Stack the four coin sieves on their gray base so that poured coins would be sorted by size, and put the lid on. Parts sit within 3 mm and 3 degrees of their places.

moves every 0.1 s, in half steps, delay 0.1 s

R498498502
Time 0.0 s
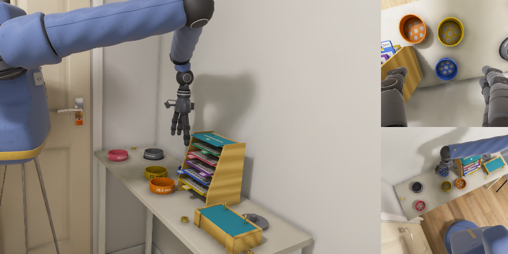C512 R496587595500600500470500595152t500408677i515590678m485590678e499464493

B499505500
B498518500
B497532500
B496538500
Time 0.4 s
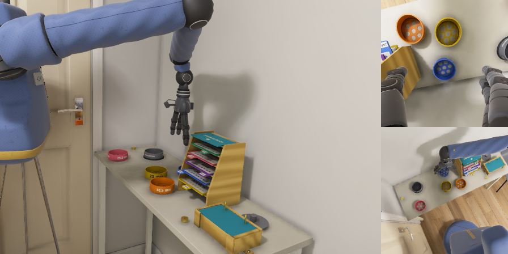C512 R494587599500600501470499595152t500408677i515590678m485590678e498464496

B497534500
B498520501
hold
hold
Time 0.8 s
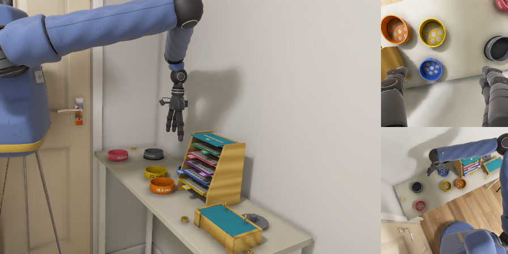C512 R489587612500600500470500595152t500408677i515590678m485590678e493464508

hold
hold
hold
hold
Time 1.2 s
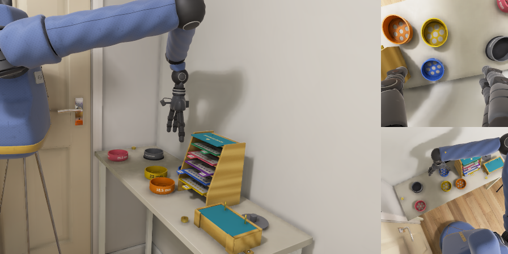C512 R490587610500600501470499595152t500408677i515590678m485590678e493464507

hold
hold
hold
hold
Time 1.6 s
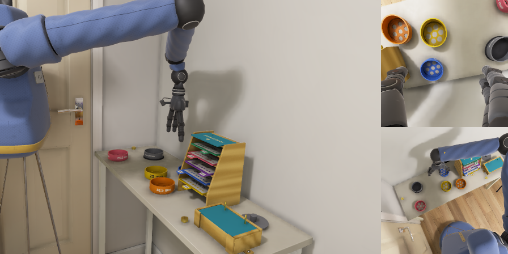C512 R489587611500600501470500595152t500408677i515590678m485590678e493464508

R490506481t500506500i500494500m500494500
R485514456t500512500i500488500m500488500
R480522431t500511500i500489500m500489500
R478526419t500508500i500495500m500495500e514514431
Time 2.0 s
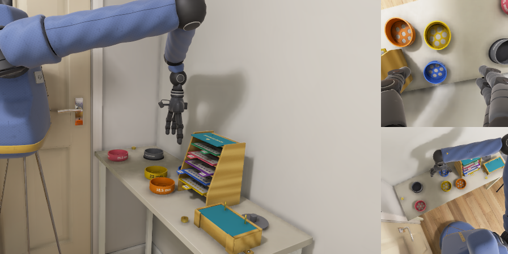C512 R488589606500600500470500595146t500415677i515583679m485583679e494465503

R475532408t500501501e513514427
R474536402t500497499i500498499m500498499
R474540400t500500499i500497499m500497499
R476542400t500503499
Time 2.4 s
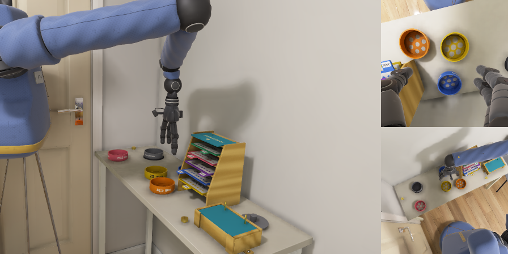C512 R484595587501600501470499595135t500420677i515577678m485577678e497467488

R482548401t500505501i500497501m500497501e506526420
R487552408t500511502i500492502m500492502
R492558420498502502500t500501500i500500501m500500501
R496562437i500502499m500502499
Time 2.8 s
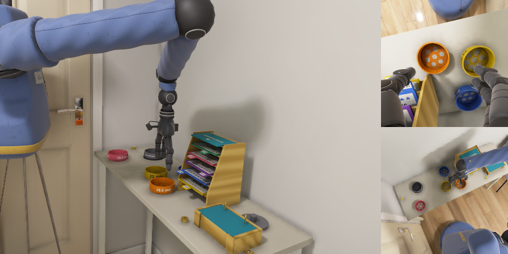C512 R481606567500600501470499595125t500426678i515573679m485573679e498473470

R497558459i500504499m500504499
R498546480
R499524492
R498506498
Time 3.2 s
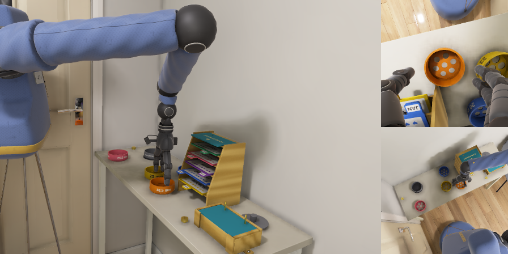C512 R481619557499600500471500596128t500424677i515575678m485575678e500482463

hold
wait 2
R498498502
R496496503
hold
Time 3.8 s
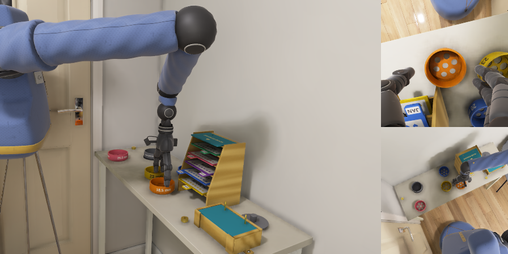C512 R481619556500600500471500596128t500424677i515575678m485575678e500483463

hold
hold
R500514502t500506500i500496500m500496500e501506506
R501530504e505518511
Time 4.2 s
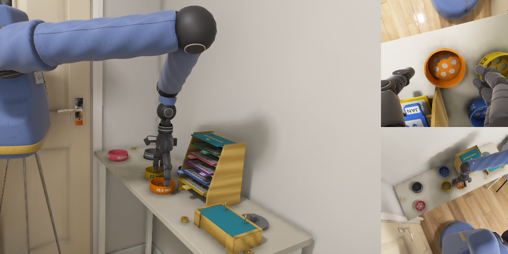C512 R480619557500600500471500596128t500424677i515575678m485575678e500482463

R501536504i500496500m500496500
R500534502i500496500m500496500
R498526502i500495500m500495500
R496518501t500501500
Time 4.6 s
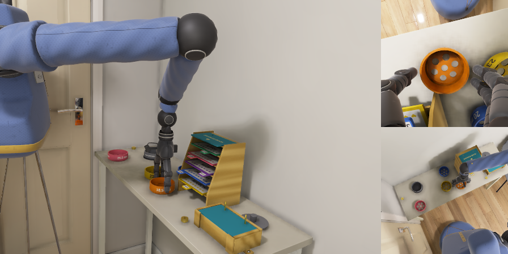C512 R481627557499600500471500596117t500430677i515569678m485569678e501487465

Ri500501500m500501500
R498500500t500503500i500497500m500497500
Rt500502500i500499500m500499500
Rt500503500i500497500m500497500
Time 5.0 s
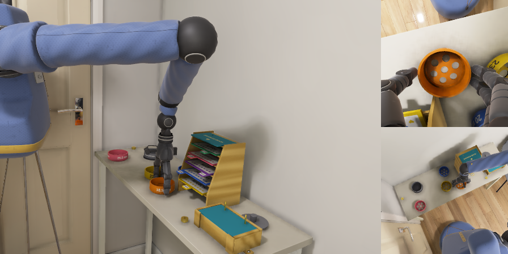C512 R481629557500600500471500596112t500432677i515566678m485566678e501489466

R498498502t500503500i500496500m500496500
Rt500504500i500495500m500495500
Ri500495500m500495500
Rt500503500i500495500m500495500
Ri500495500m500495500
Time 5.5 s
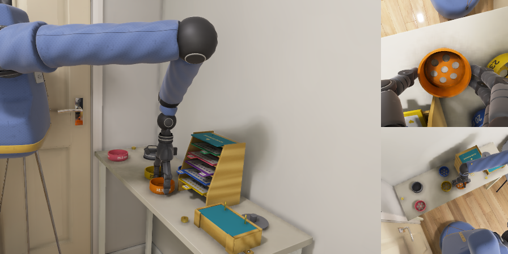C512 R481629557500600500471500596103t500436677i515561678m485561678e501489466

Rt500498500i500500499m500495500
Ri500501500m500495500
Rt500504500i500498500m500499500
Rt500512500i500492500m500496500
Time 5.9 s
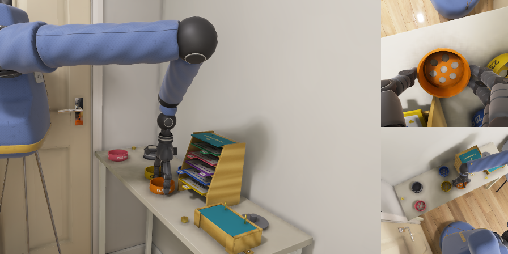C512 R481629557500600500471500596101t500434677i515560678m485557678e501489466

Rt500518500i500488500m500491500
R496494501t500517500i500487500m500488500
R486476502t500517500i500486500m500486500
R475454507
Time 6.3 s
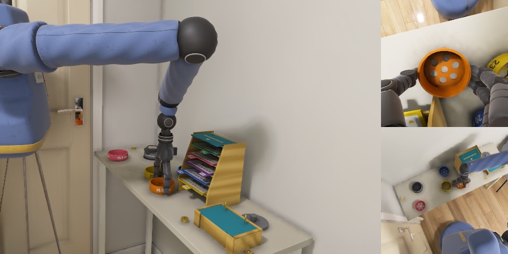C512 R481629557500600500471500596097t500438677i515559678m485557678e501489466

R463436520i500486500e494458513
R455428535
R456430561
R462440582
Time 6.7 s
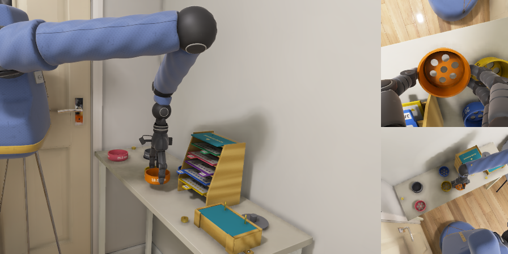C512 R475619559500600501471499596097t500438677i515558678m485556678e500481469

R471456601e494476596
R481468608e491482604
R484478611e492496600
R486484613e490502598
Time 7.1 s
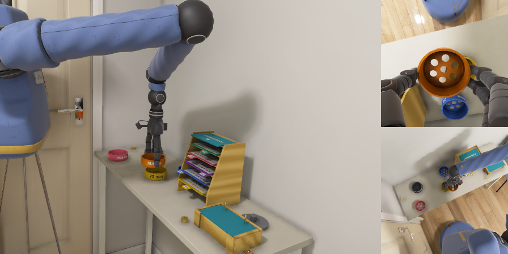C512 R468608580500600500471500596097t500438677i515558678m485556678e499475488

R486488613e486506601
R486488615e482506601
R486488613e478508598
R486488613e474506596
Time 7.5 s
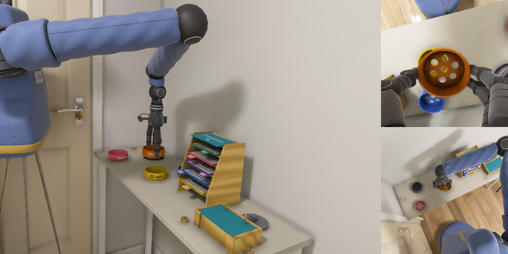C512 R465605603499600499471500596097t500438677i515558678m485556678e495475510

R486484613
R488482613
R488486611
R488496611e458512598
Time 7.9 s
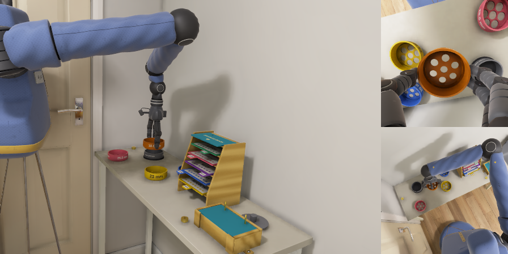C512 R463603624499600500471500596097t500438677i515558678m485556678e489476530

R488510611e454516599
R489522609
R488532597
R490538583
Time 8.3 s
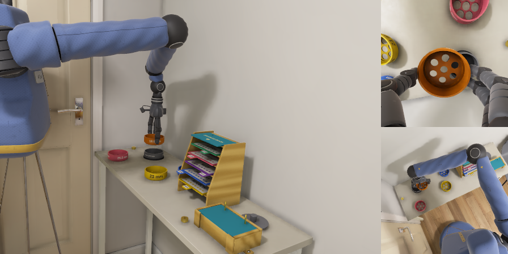C512 R461604650499600499471500596097t500438677i515558678m485556678e479479551

R493540560
R495536538
R498522516
hold
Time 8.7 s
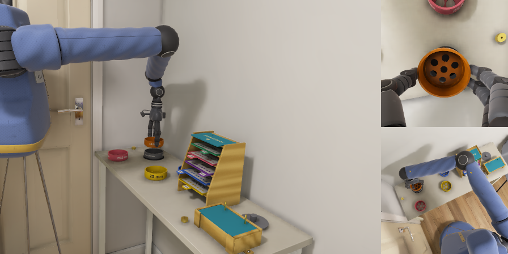C512 R459613664499600499471500596097t500438677i515558678m485556678e472487563

hold
hold
R498496498500500498500
hold
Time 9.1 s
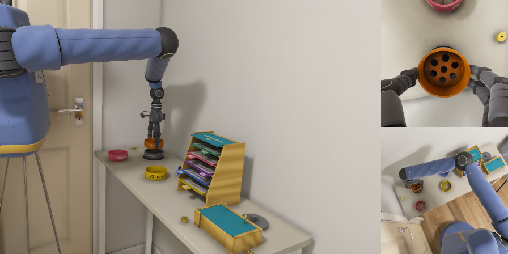C512 R459614665499600500471500596097t500438677i515558678m485556678e472488564

R500504500
R502518498
R502526498e497520508
R500524498e497514506
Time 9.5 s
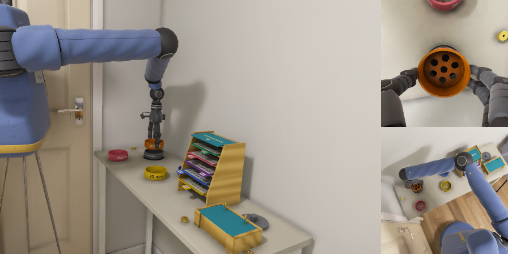C512 R459615665500600500471500596097t500438677i515558678m485556678e472489564

R498518500
R496512500
R496508500
R498506498
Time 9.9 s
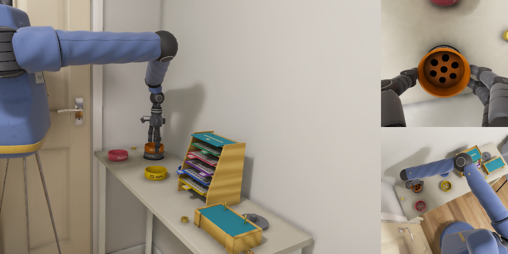C512 R460620665500600500471500596097t500438677i515558678m485556678e472491565

hold
hold
R498498500
hold
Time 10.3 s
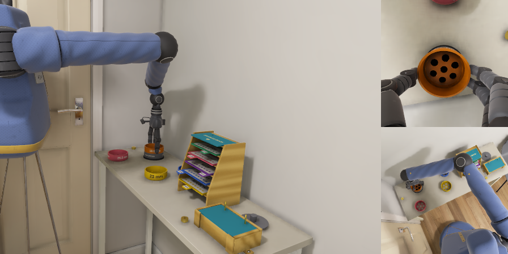C512 R460621665500600500471500596097t500438677i515558678m485556678e472492565

hold
hold
R498498498
R499498496
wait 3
R498500500t500509500i500493500m500494500
R498502500t500500501i500500501m500500501
Rt500499500i500502500m500502500
Rt500498500i500503500m500503500
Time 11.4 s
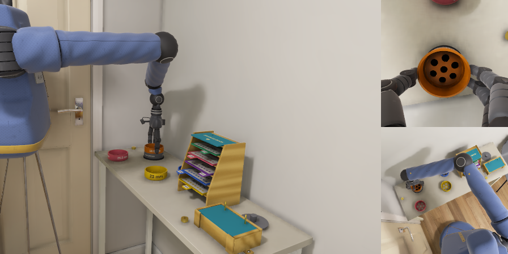C512 R460621665500600500471500596099t500437677i515558678m485557678e472492565

Rt500497500i500503500m500503500
Rt500493500i500507500m500509500
Rt500487500i500513500m500515500
Rt500490500
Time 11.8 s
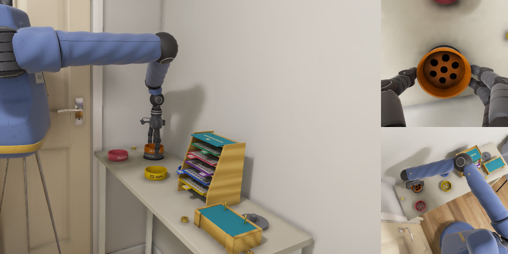C512 R460622665500600500471500596105t500434677i515562678m485560679e472493565

hold
Rt500499499
Rt500501500
R498494498t500501500
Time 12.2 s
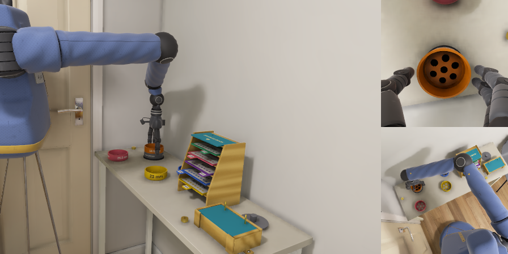C512 R460622665500600500471500596128t500423677i515573678m485574679e472493565

R498474498
R500452496
R510434485
R522430470
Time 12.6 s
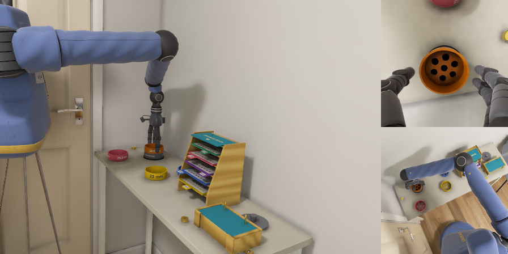C512 R460617664500600500471500596127t500424677i515574678m485574679e472490564

R539436448e529454447
R551452430e536460434
R558468419e542472424
R561480417e542482421
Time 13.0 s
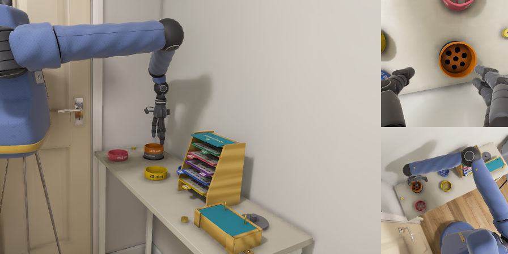C512 R467605655501600500471500596127t500424677i515574678m485574679e478480553

R563490417e540490422
R563496417e535492426
R563502415e534496424
R563502417e532500423
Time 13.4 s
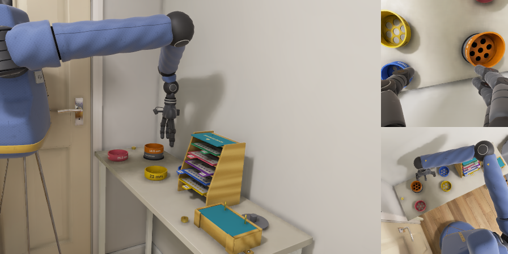C512 R479603640500600501471500596127t500424677i515574678m485574679e487476536

R563504417e527498427
R562508419
R558518419
R556530422
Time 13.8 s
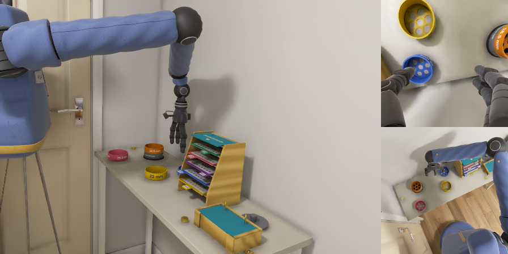C512 R493604622500600500471500596127t500424677i515574678m485574679e493475519

R551542432e518526450
R541546447e515528462
R524544465e511530477
R513538479e507528491
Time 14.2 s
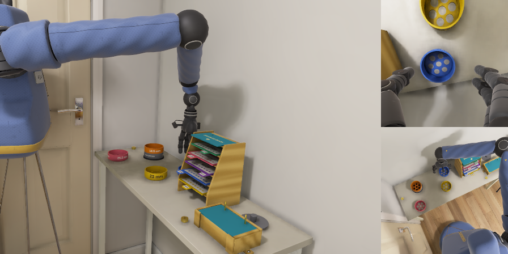C512 R506612605500600500471500596127t500424677i515574678m485574679e497479507

R505522493e502516502
R500506500e502510500
R498498502e502508500
R498498502500500500500e500502504
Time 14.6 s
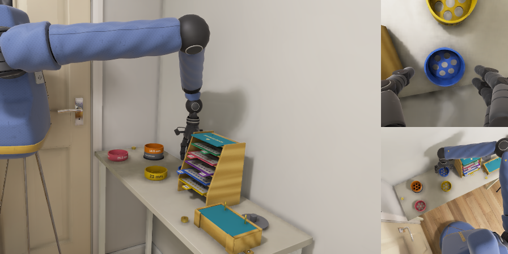C512 R508618602500600500471500596127t500424677i515574678m485574679e498482505

Re500504504
hold
R498498500t500504500i500496500m500497500
R498514500t500505500i500495500
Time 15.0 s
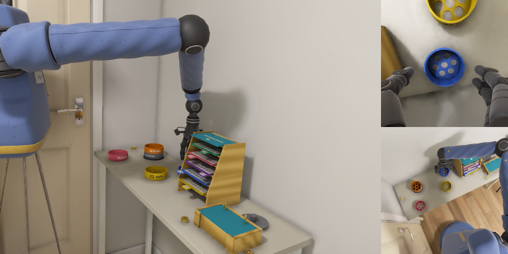C512 R508618603500600500471500596127t500424677i515574678m485574679e498482505

R500530500m500497500
R500540500t500503500i500496500m500496500
R498540500i500497500
R496530500t500502500m500496500
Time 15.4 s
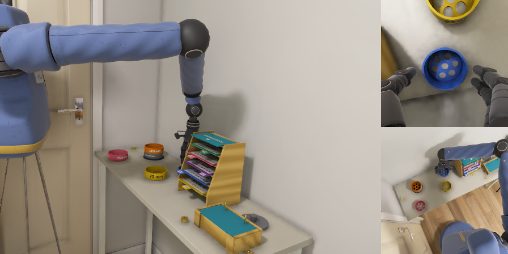C512 R508624602500600500471500596118t500429677i515569678m485570679e498486506

R496518501t500501500i500499500m500501500
R498508502t500503500i500496500m500498500
Rt500502500i500499500
Rt500504500i500497500m500497500
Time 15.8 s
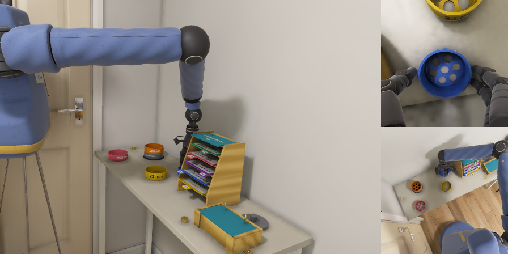C512 R508629602500600500471500596115t500430677i515567678m485568679e499490507

Rt500501500i500501500m500499500
hold
Rt500499500
R498496502
R498496504
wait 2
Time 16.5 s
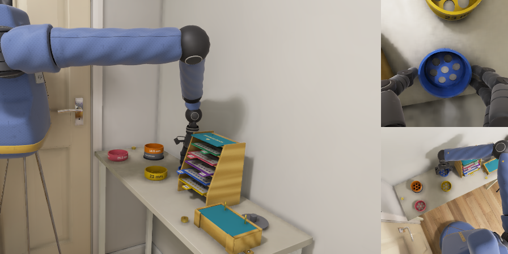C512 R508629603500600500471500596111t500433677i515566678m485566678e499490507

hold
Rt500505500i500495500m500496500
hold
Ri500495500m500496500
Rt500502500i500495500m500496500
